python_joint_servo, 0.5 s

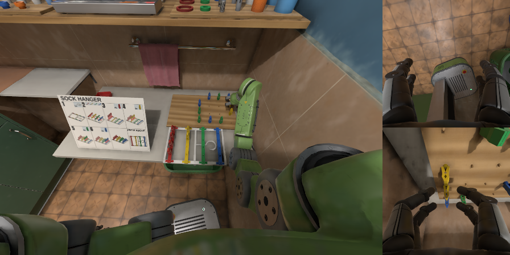R joints 21 18 22 88 142 120 45, 629 -393 902, 51 -14 -85, 26 97 0, 42, tips 18 -29 147, 18 29 147, -18 29 146, -18 -29 146. L joints 90 -46 53 89 40 -118 105, 83 439 684, 0 0 -100, 91 -42 0, 126, tips 18 74 147, 18 -74 147, -18 -74 147, -18 74 147. Torso joints 634. Base. Head -12 54. Camera 103 -15 1471, 57 -12 -81, -20 -98 0
right.servo_j([0.365, 0.320, 0.380, 1.543, 2.486, 2.088, 0.783])
right.gripper.move(0.042)
right.move_thumb(0.018, -0.029, 0.147)
right.move_index(0.018, 0.029, 0.147)
right.move_middle(-0.018, 0.029, 0.146)
right.move_ring(-0.018, -0.029, 0.146)
left.servo_j([1.566, -0.803, 0.922, 1.552, 0.697, -2.057, 1.833])
left.gripper.move(0.126)
left.move_thumb(0.018, 0.074, 0.147)
left.move_index(0.018, -0.074, 0.147)
left.move_middle(-0.018, -0.074, 0.147)
left.move_ring(-0.018, 0.074, 0.147)
torso.move(0.634)
base.move(0.000, 0.000, 0.000)
head.move(-0.202, 0.949)

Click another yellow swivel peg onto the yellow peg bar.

right.servo_j([0.369, 0.292, 0.316, 1.536, 2.571, 1.949, 0.833])
right.gripper.move(0.009)
right.move_thumb(0.019, -0.013, 0.147)
right.move_index(0.018, 0.013, 0.147)
right.move_middle(-0.018, 0.014, 0.146)
right.move_ring(-0.018, -0.014, 0.147)
